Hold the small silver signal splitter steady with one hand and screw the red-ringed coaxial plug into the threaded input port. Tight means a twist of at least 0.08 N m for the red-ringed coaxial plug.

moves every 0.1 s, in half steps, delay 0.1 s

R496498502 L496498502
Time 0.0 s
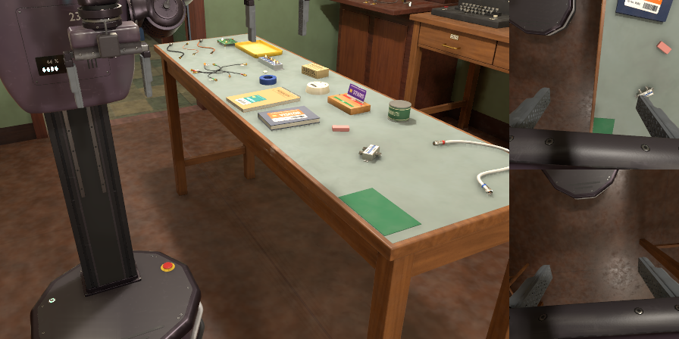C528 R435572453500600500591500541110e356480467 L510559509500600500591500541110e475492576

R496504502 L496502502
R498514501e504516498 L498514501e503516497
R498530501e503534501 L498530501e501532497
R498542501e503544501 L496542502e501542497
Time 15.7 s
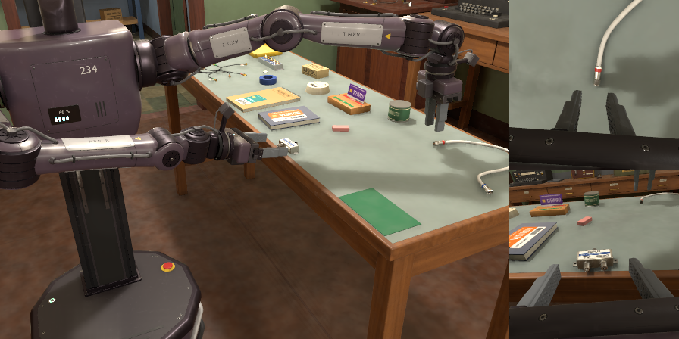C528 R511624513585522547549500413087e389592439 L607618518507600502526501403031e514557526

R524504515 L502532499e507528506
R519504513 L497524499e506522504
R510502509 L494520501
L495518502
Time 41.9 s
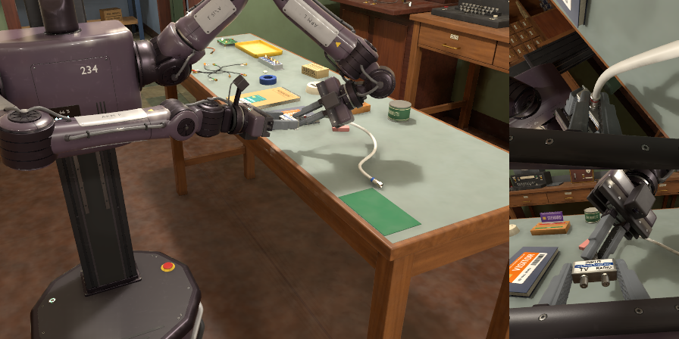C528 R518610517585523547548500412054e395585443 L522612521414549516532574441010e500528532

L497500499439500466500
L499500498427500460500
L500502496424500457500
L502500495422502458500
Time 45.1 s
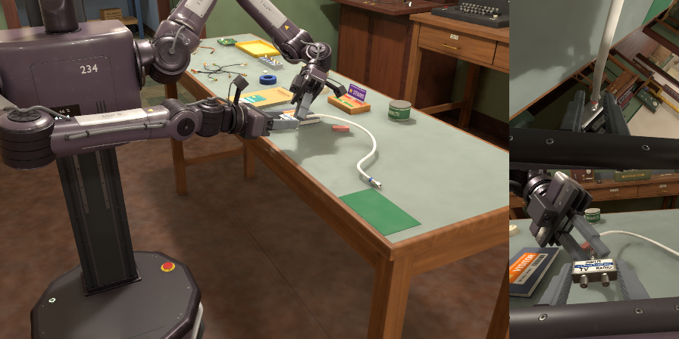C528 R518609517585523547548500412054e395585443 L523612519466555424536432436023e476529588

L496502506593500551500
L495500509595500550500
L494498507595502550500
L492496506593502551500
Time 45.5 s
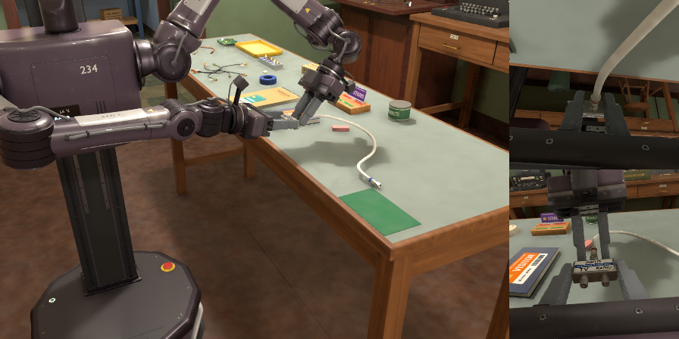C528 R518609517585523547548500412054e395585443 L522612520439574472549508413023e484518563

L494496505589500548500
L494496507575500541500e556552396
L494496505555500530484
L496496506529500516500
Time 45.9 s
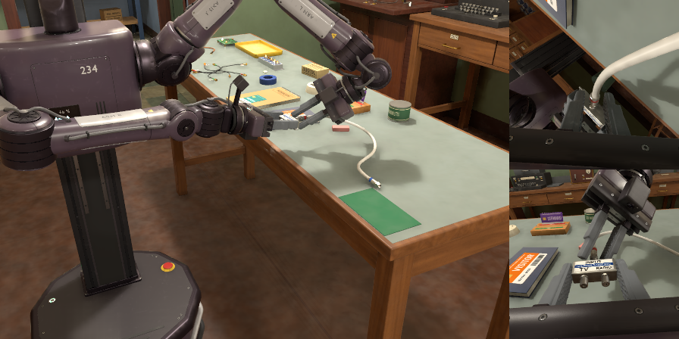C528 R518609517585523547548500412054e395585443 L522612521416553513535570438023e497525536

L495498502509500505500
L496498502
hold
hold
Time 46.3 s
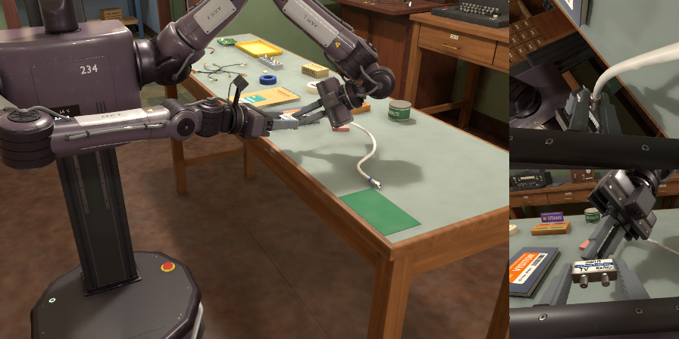C528 R518609517585523547548500412054e395585443 L521611521414548517531577444010e500528531

L498500501497500497500
L498500501480500489500
L498500501460500479490
L498500501441500467500
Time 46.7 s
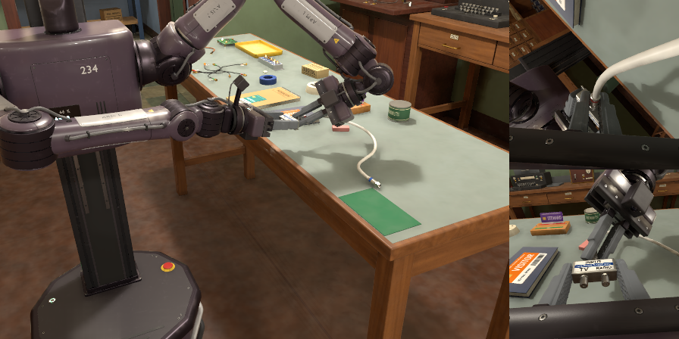C528 R518610517585523547548500412054e395585443 L522612521416554512535569436010e499527534

L499500498427500460500
L500500496421500456500
L502500495421500456500
L502500495422502458500
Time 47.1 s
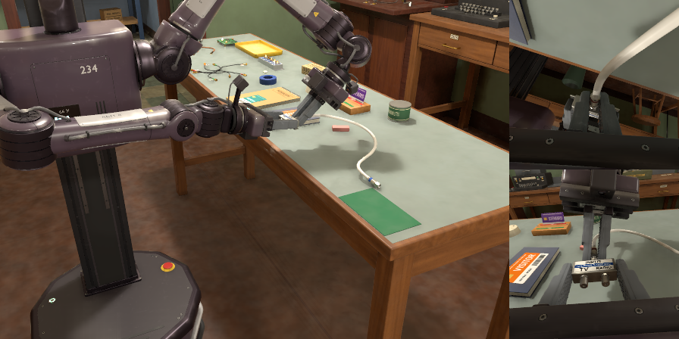C528 R518609517585522547549500413054e395585443 L522612520434573481548522415010e488519554

L502498495422502458500
L502496495421500456500
L500496496421500456500e476548589
L501496497422500458500
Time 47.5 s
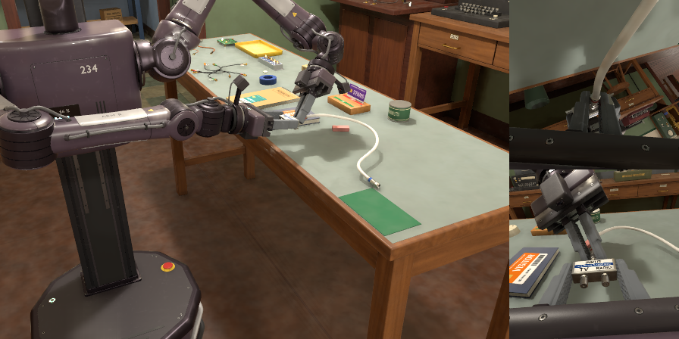C528 R518609517585523547548500412054e395585443 L523612519457566438543455422010e478522577

L501494497425500459500
L501494497438500464500
L499496498454500475500
L497498499474500485500
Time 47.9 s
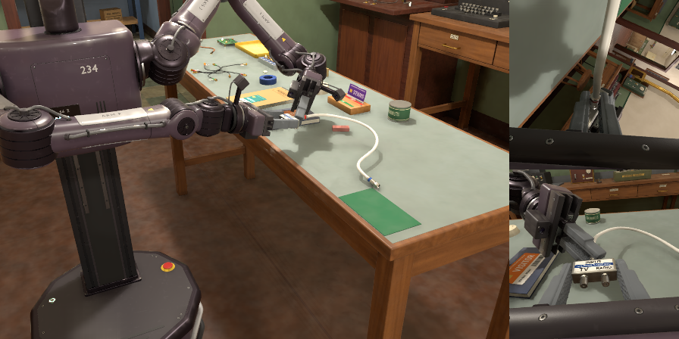C528 R518609517585523547548500412054e395585443 L523611518473534410522411460010e476537594

hold
hold
hold
hold
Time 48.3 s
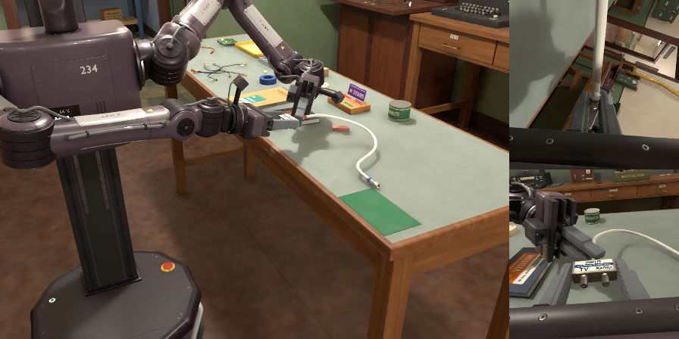C528 R518609517585523547548500412054e395585443 L523611518475525406516406470010e476542597

hold
L498498501502498499514
L498498501500498500513
L498498501500500500500
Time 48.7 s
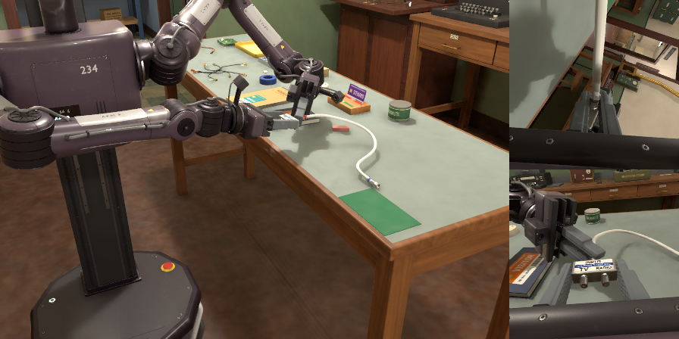C528 R518609517585523547548500412054e395585443 L523611518475526407517406470010e476542597

hold
hold
L497498499
L497498499505500502500
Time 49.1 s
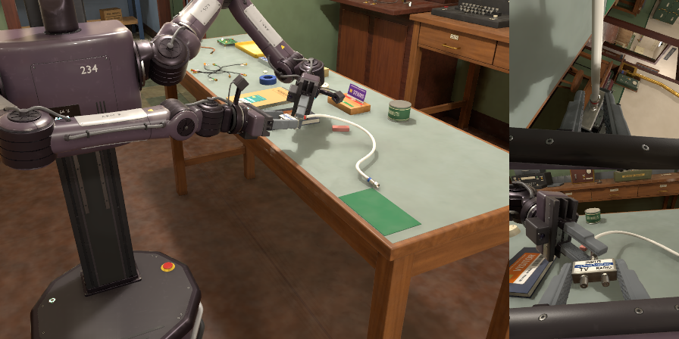C528 R518609518585523547548500412054e395585443 L523611518475526407517406470023e476542597

L496500502526500515500
L497502503549500526500
L495502504572500538500
L494504505588500546500
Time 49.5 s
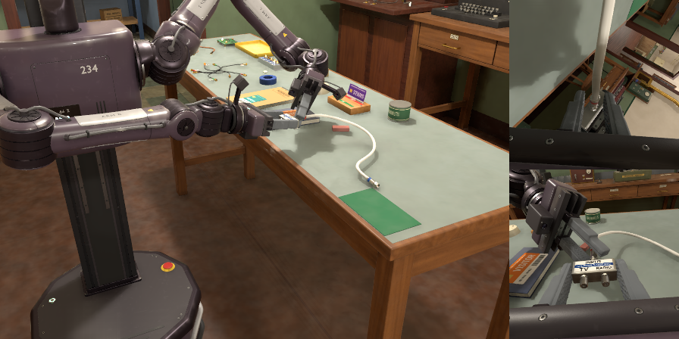C528 R518609517585523547548500412054e395585443 L523612518470545416529420447023e476534592

L494504505595500550500
L494502507593500551500
L495498509593500551500
L494498507595500550500
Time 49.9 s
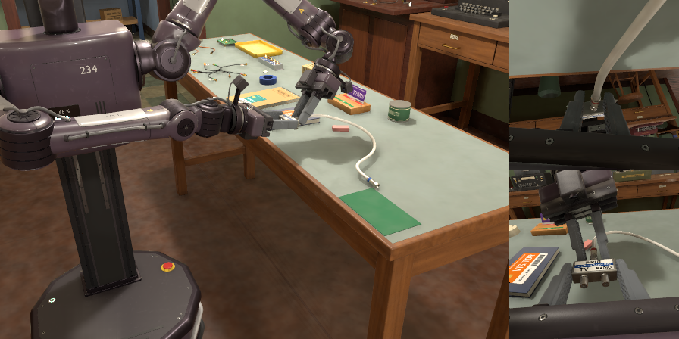C528 R518609517585523547548500412054e395585443 L522612520445574460548489413023e481520570

L494498505595500550500
L494496505589500548500
L494496507573502540500e555552397
L494496507552502529484e539548430
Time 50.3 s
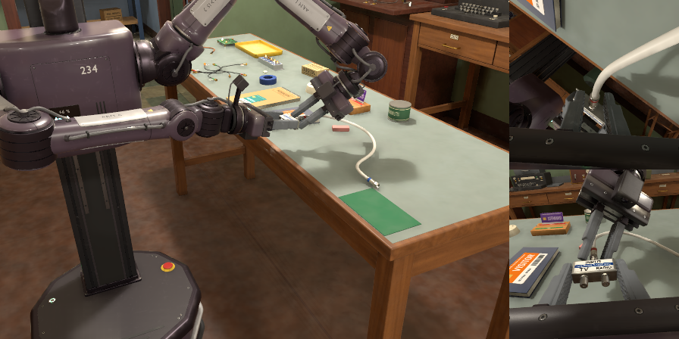C528 R518609517585523547548500412054e395585443 L522612520419559508539562432023e495523540

L494496507526500515500
hold
L496496502500500500500
hold
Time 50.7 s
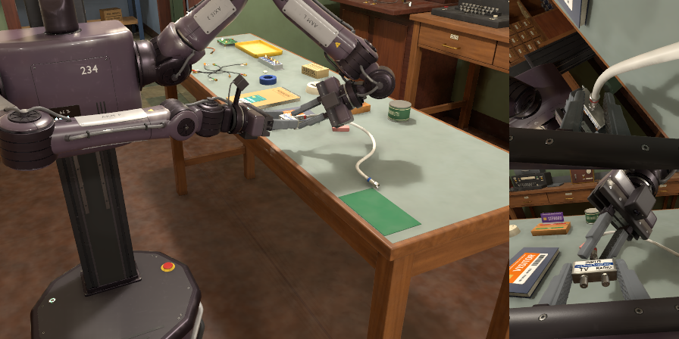C528 R518609518585523547548500412054e395585443 L521611521414548517531577444022e500528531

hold
L498500501
hold
L496498502495500498500
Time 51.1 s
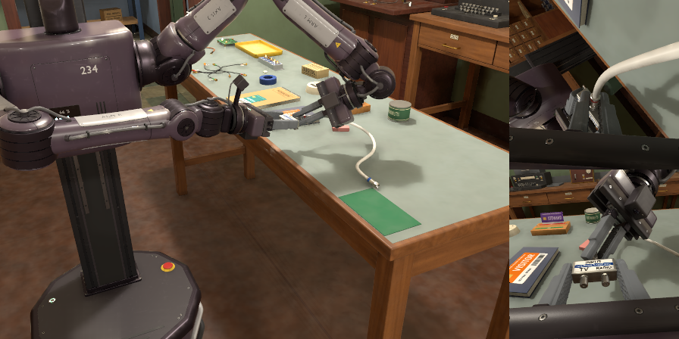C528 R518609517585523547548500412054e395585443 L522611521414548517531577444010e500528531

L497500499479500487490
L497502499459500477500
L497500499439500466500
L499500498426500461500
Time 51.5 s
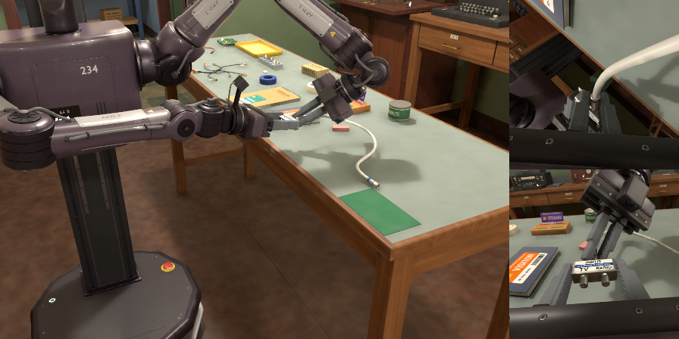C528 R518610517585523547548500412054e395586443 L522612521420560505539558429010e497525537

L500500496422500458500
L502500495422500458500
L502500495422500458500
L502498495421500456500
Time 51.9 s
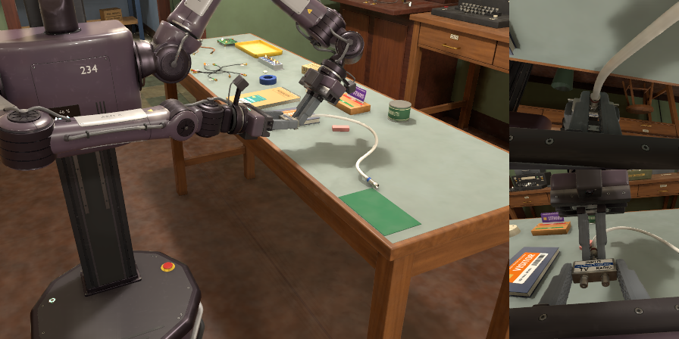C528 R518609517585523547548500413054e395585443 L522612520443574464549494413010e485519561

L500496496421500456500e466532592
L500496496424500457500
L500496496424500457500
L501496497425500459500
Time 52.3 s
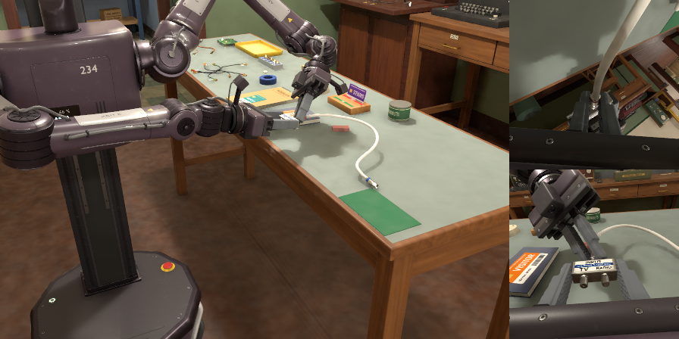C528 R518609517585523547548500412054e395585443 L523612519466555424536433435010e476525582

L499496498439500466500
L499496498456500476500
L497498499478500486500
L497498499494500496500
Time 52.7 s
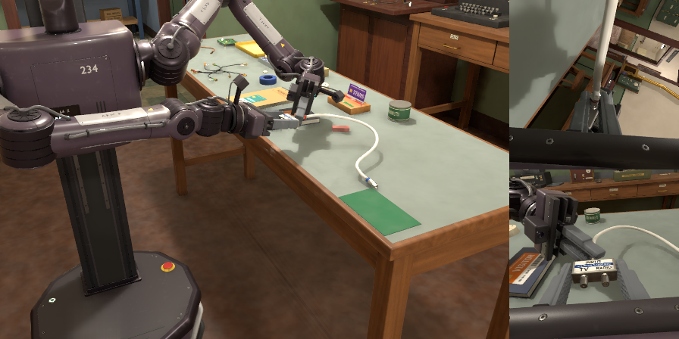C528 R518609517585523547548500412054e395585443 L523611518475526407517406469010e476541597

hold
L498500501
L498500501503500501514
L498500501503500501513
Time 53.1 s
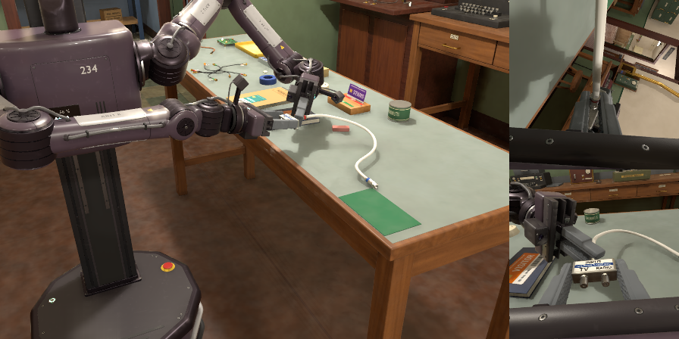C528 R518609517585523547548500412054e395585443 L523611518476525406516406471010e476542597

hold
hold
hold
hold
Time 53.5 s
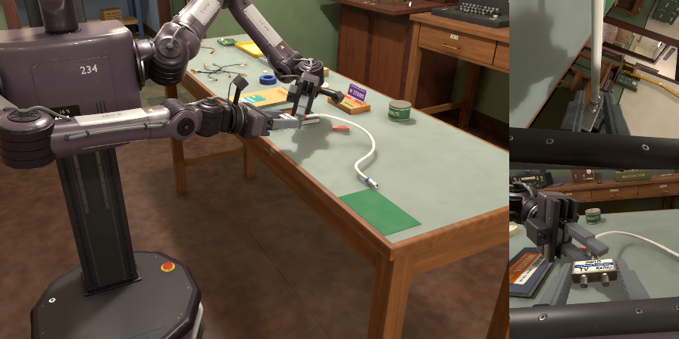C528 R518609518585523547548500412054e395585443 L523611518476525406517406470023e476542597

hold
L497498503514500507500
L497500503538500520500
L496504502563500533500
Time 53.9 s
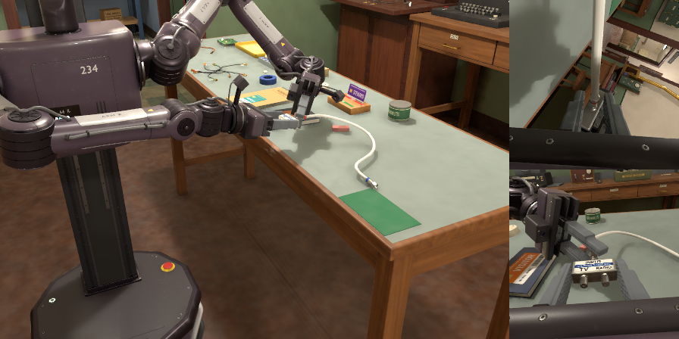C528 R518609518585523547548500412054e395586443 L523611518474532409521410463023e476540596

L495504504581500545500
L494504505592500549500
L494502507595502550500
L494500507593502551500
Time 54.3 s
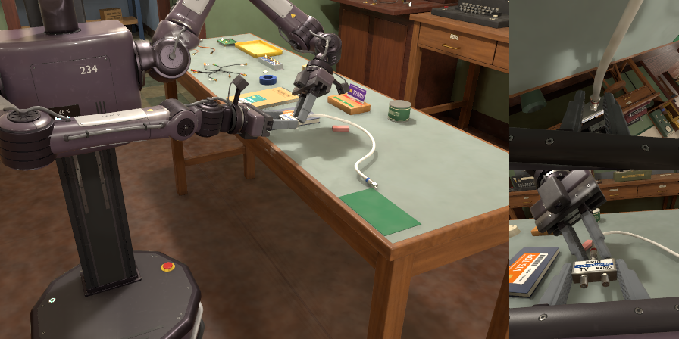C528 R518609517585523547548500412054e395586443 L523612519456568441544460420023e477523579

L494498507593500551500
L492498508595500550500
L492496508592500549500
L494496505580500543500
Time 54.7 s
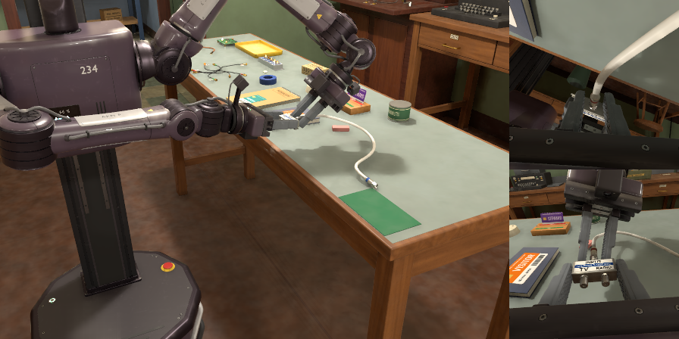C528 R518609517585523547548500412054e395585443 L522612520431571487546530417023e490520551

L495496504564500535484e549552408
L496496506541502523500
hold
L495498502503500501500
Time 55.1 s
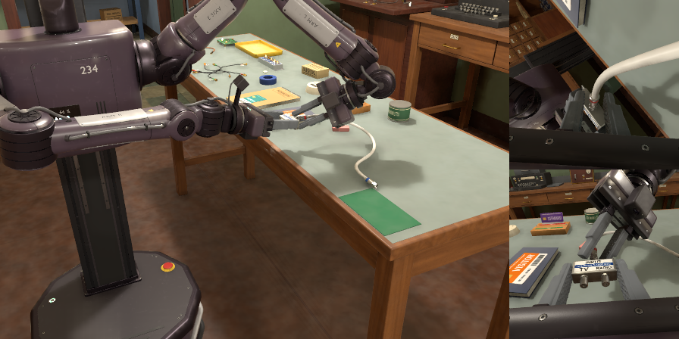C528 R518609517585523547548500412054e395585443 L522612521414547518531577444021e499528531

hold
hold
hold
L498500501488500492500
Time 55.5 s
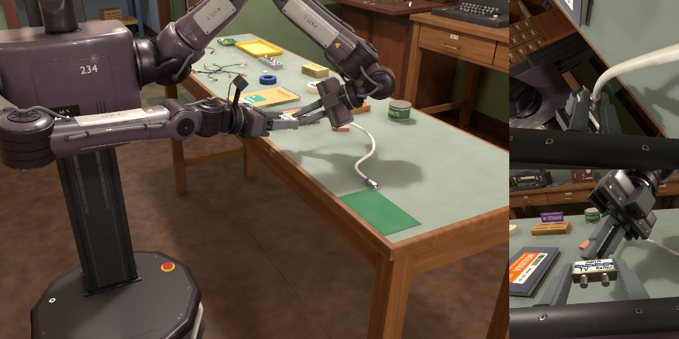C528 R518609517585523547548500412054e395585443 L521611521414547518531577444010e500528530

L497500499468500482490
L497500499448500471500
L499500498431500463500
L500500496422500458500
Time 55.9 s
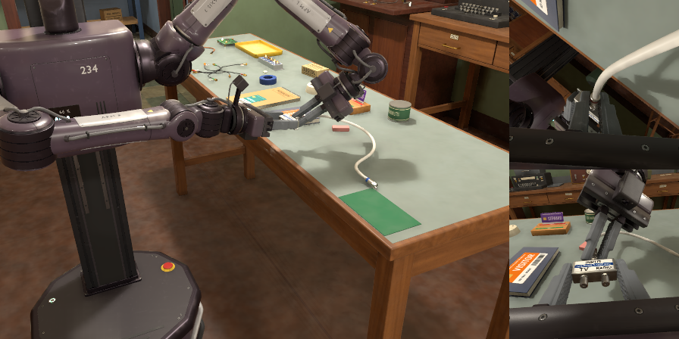C528 R518609517585522547548500412054e395585443 L522612521423564501541552425010e495523539

L500500496422500458500
L500500496422500458500
L502498495422500458500e458514602
L502498495422500458500
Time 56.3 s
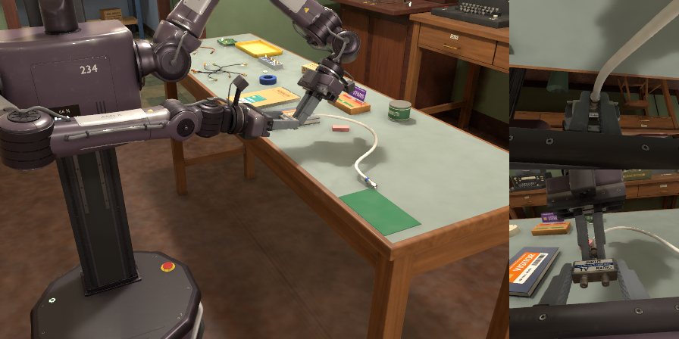C528 R518609517585523547549500413054e395585443 L522612520447573458548486413010e483519564

L500496496422500458500
L500496496422500458500
L500494496424500457500
L500494496433500462500
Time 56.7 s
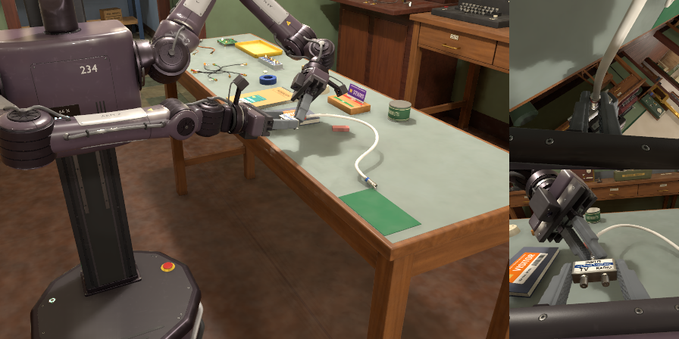C528 R518609517585523547548500412054e395585443 L523612519468550420533427441010e476527586

L499496498445500470500
L497498499465500481500
L497498499
hold
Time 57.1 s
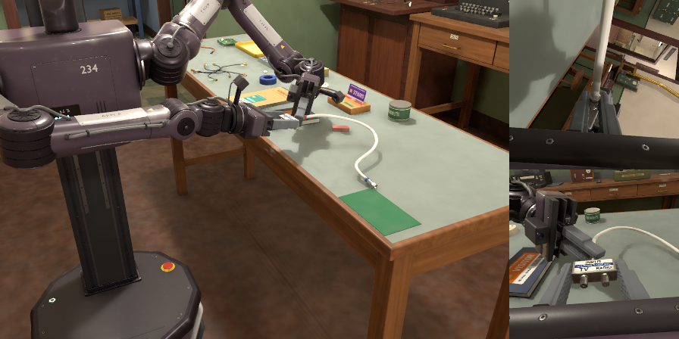C528 R518609517585523547548500412054e395585443 L523611518475526407517406470010e476542598

hold
hold
L498500501503500501514
L498500501503500501513
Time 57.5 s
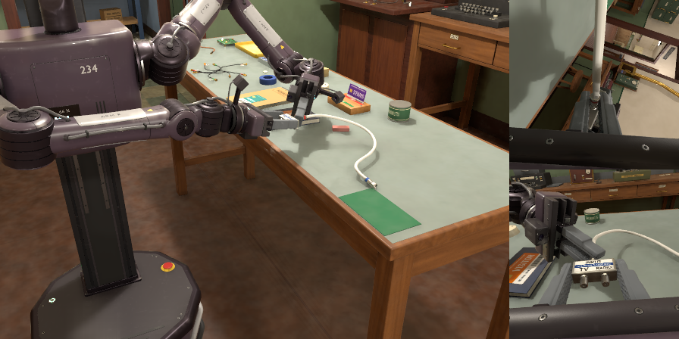C528 R518609517585523547548500412054e395585443 L523611518475525406516406471010e476543598

hold
hold
L497498503506500504500
L497500503526500515500
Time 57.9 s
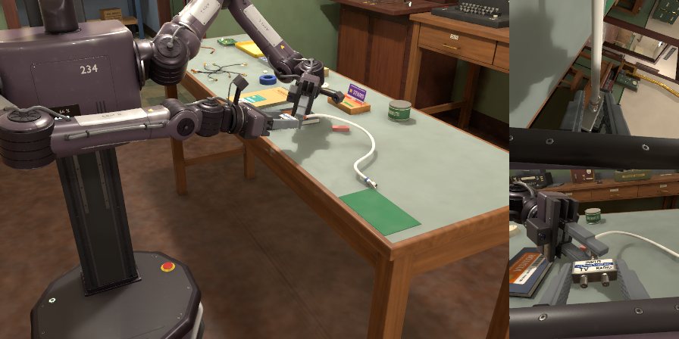C528 R518609518585523547548500412054e395585443 L523611518475526407517406470023e476542598

L497502503551500526500
L495504502574500537500
L494504505587500549500
L494502507593500551500
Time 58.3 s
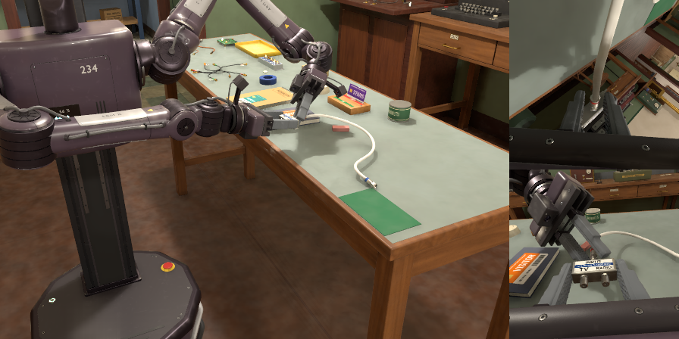C528 R518609517585523547548500412054e395585443 L523612519465556425536434434023e475529588

L497500508595500550500
L494500507595500550500
L492498506593500551500
L492496508593502551500
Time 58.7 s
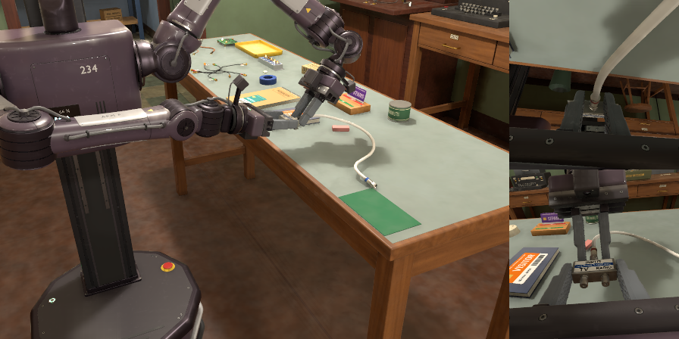C528 R518609517585523547548500412054e395585443 L522612520442574467549499413023e484519563

L494496507589502548500
L495496504573500540500e553552393
L495496504552500529484
L494496507528500514500
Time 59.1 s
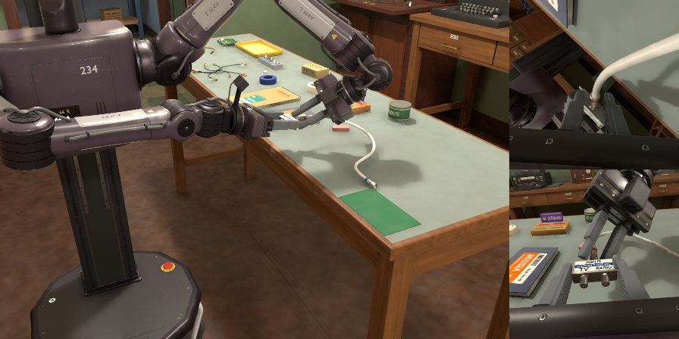C528 R518609517585523547548500412054e395585443 L522612520416552513534571438023e497525535

hold
L496498502500500500500
hold
hold
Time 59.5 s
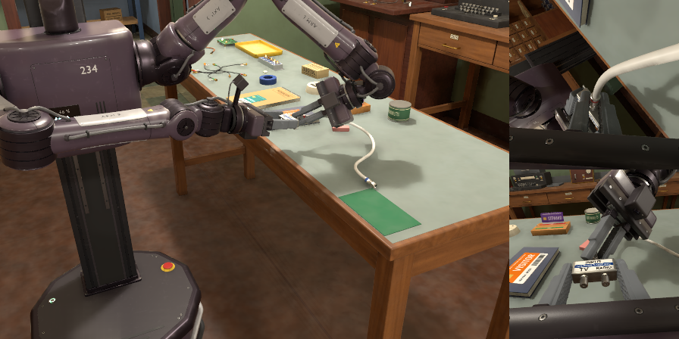C528 R518609517585523547548500412054e395585443 L521611521414548517531577444010e499528530

L498498501495500498500
L498500501477500488490
L497500499456500476500
L497500499439500466500
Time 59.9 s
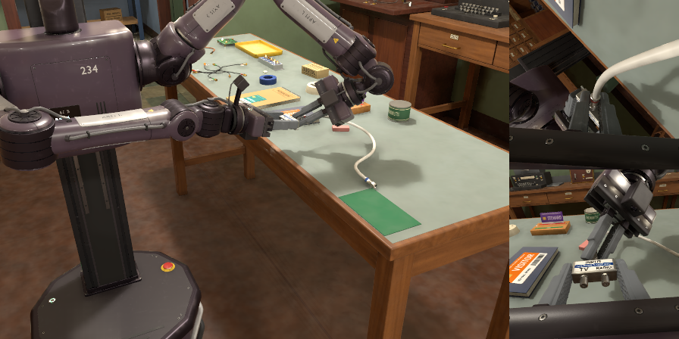C528 R518610517585523547548500412054e395585443 L522612521417554511536568436010e498527533

L499500498427502460500
L501500497422500458500
L502500495422500458500
L502500495422500458500e455508605
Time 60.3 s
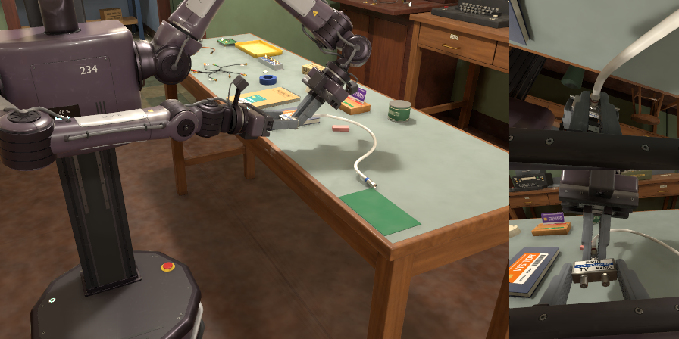C528 R518609517585523547549500413054e395586443 L522612520437574475548512413010e488519555

L502498495421500456500
L502496495421500456500
L500496496422500458500
L501496497422500458500
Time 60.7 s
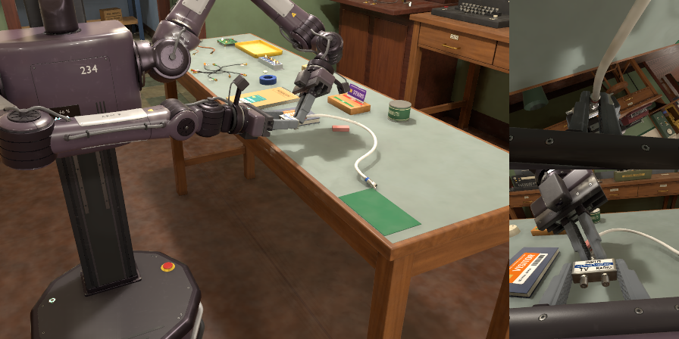C528 R518609517585523547548500412054e395585443 L523612519461562432541446426010e477523578

L501494497427500458500
L501494497439500466500
L499496498456500476500
L497498499476500486500
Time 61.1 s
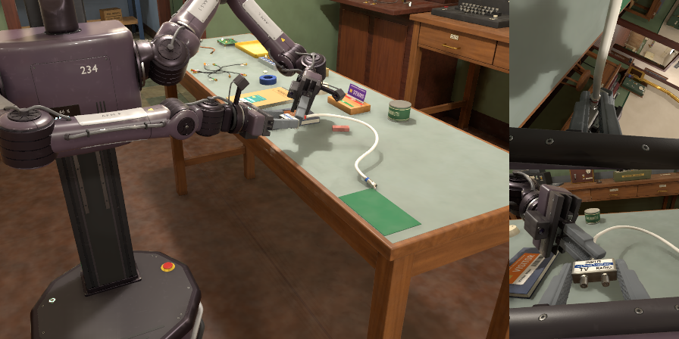C528 R518609517585523547548500412054e395585443 L523611518474530408520409464010e475539596

hold
hold
L498500501
hold
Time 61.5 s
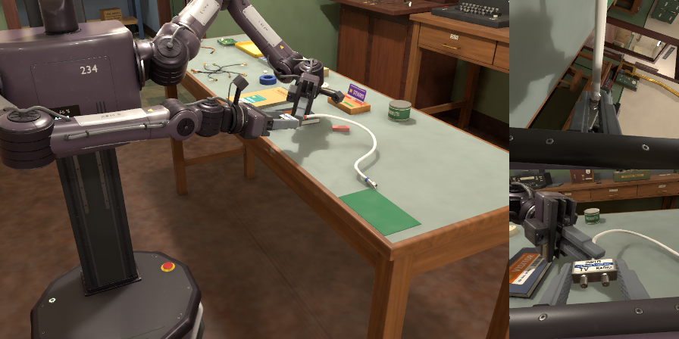C528 R518609517585523547548500412054e395585443 L523611518475525406516406471010e475543598

L498500501503500501514
L498498501503500501513
hold
hold
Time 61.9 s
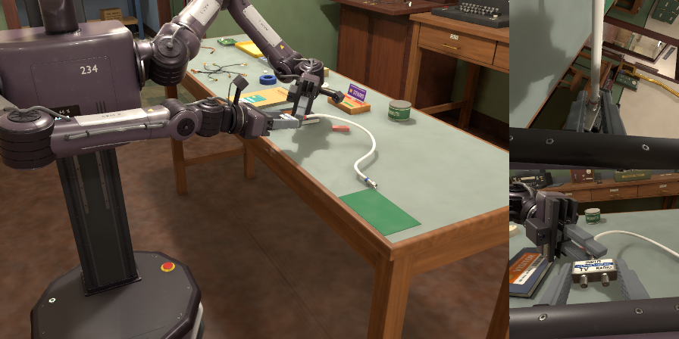C528 R518609518585523547548500412054e395585443 L523611518475525406516406470023e475543598

hold
hold
L497500503514500507500
L497502503535500519500
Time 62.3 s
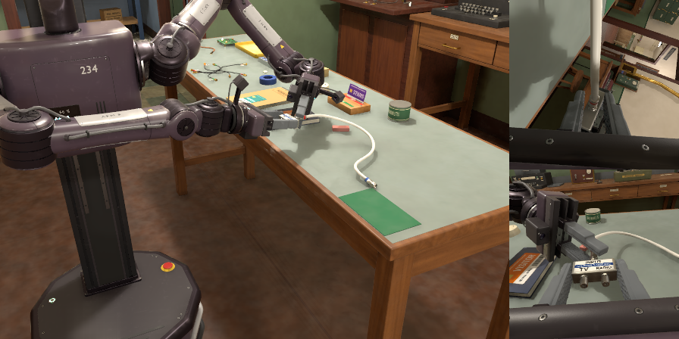C528 R518609518585523547548500412054e395586443 L523611518475526407517407469023e475543598

L495504502560500532500
L495504502580500543500e515410410
L494502505589500548500
L494502507593500551500
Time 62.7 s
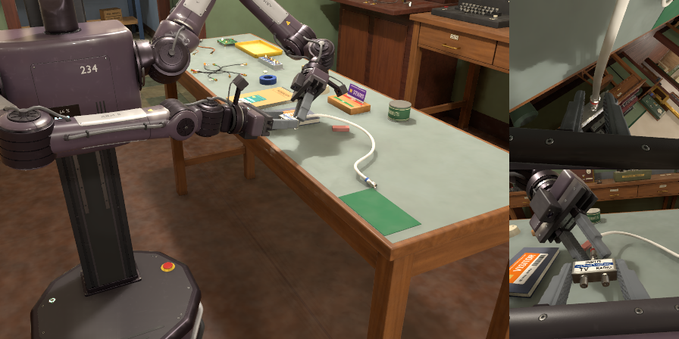C528 R517609517585523547548500412054e395585443 L523612519463559429539440430023e476527586

L495500509595500550500
L494500507595502550500
L494498507593502551500
L494496507593500551500
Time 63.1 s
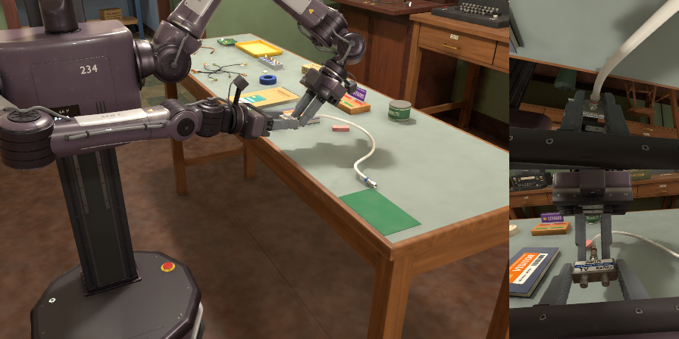C528 R518609517585523547548500412054e395585443 L522612520435573479548518414023e486519560

L494496507583500544500
L494496505566500536500
L494496505543500522484e531542442
L495496504517502510500
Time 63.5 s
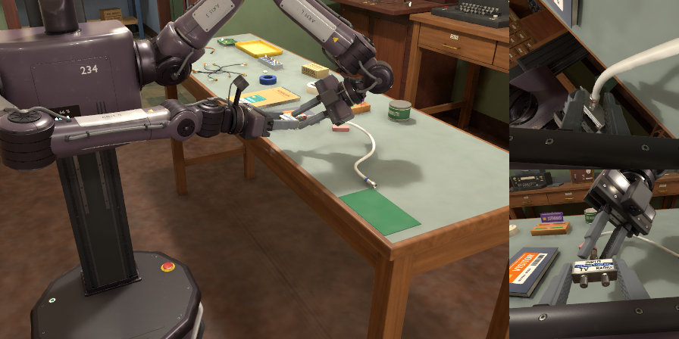C528 R518609517585523547548500412054e395585443 L522612521415550515533574441023e498526533

hold
L496498502500500500500
hold
hold
